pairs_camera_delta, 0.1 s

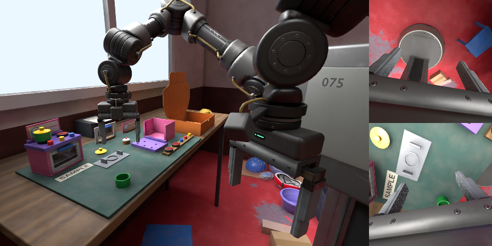R -206 52 609, -1 96 28, 98 -4 18, 94. L 120 117 291, -2 96 28, -46 -26 85, 110. Camera 1122, 2 -96 -28

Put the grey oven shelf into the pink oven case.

R: position x=-16 y=+6 z=+10 rotation rx=+0.3 ry=-17.3 rz=-5.1 | L: position x=+0 y=+0 z=+0
